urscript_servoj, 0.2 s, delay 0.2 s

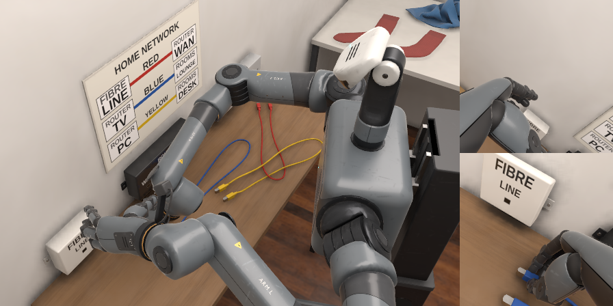R joints 79 29 -79 91 -136 78 -73, 546 85 17, 7 19 -98, 95 -32 0, 5, tips 17 37 122, 25 60 124, 6 58 123, -13 40 60. L joints -44 91 66 136 98 -42 93, 492 246 367, 28 -82 -49, -91 -39 13, 96, tips 17 13 122, 29 -106 123, 6 -107 125, -18 -107 121. Torso joints 676. Base. Camera 188 758 1077, 14 -69 -71, -98 -19 0
servoj([1.3766, 0.4999, -1.3838, 1.5854, -2.3795, 1.3656, -1.2690]) # right
rq_move(241) # right
set_thumb([0.017, 0.037, 0.122]) # right
set_index([0.025, 0.060, 0.124]) # right
set_middle([0.006, 0.058, 0.123]) # right
set_ring([-0.013, 0.040, 0.060]) # right
servoj([-0.7642, 1.5924, 1.1507, 2.3781, 1.7122, -0.7311, 1.6193]) # left
rq_move(0) # left
set_thumb([0.017, 0.013, 0.122]) # left
set_index([0.029, -0.106, 0.123]) # left
set_middle([0.006, -0.107, 0.125]) # left
set_ring([-0.018, -0.107, 0.121]) # left
set_torso([0.676])
set_base([0.000, 0.000, 0.0000])

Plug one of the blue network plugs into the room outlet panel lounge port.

servoj([1.3954, 0.5538, -1.3520, 1.6595, -2.3220, 1.4137, -1.2522]) # right
rq_move(255) # right
set_thumb([0.018, 0.051, 0.117]) # right
set_index([0.024, 0.051, 0.121]) # right
set_middle([0.006, 0.051, 0.120]) # right
set_ring([-0.013, 0.041, 0.058]) # right
servoj([-0.7640, 1.5927, 1.1517, 2.3794, 1.7108, -0.7318, 1.6217]) # left
set_base([0.000, 0.000, -0.0003])
